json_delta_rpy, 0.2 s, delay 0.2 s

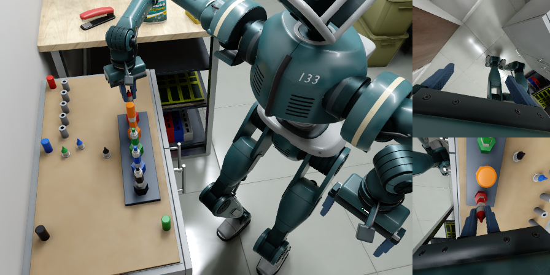R 305 -404 137, 1 0 -100, 97 -26 1, 18. L 298 320 276, 0 0 -100, 0 -100 0, 110. Base. Camera 751 323 939, -48 -43 -77, -70 71 4

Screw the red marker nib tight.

{"right": {"position": {"x": -0.1, "y": 0.0, "z": 0.0}, "rotation": {"roll": 0.3, "pitch": 0.2, "yaw": -25.6}, "grip": 0.11}}
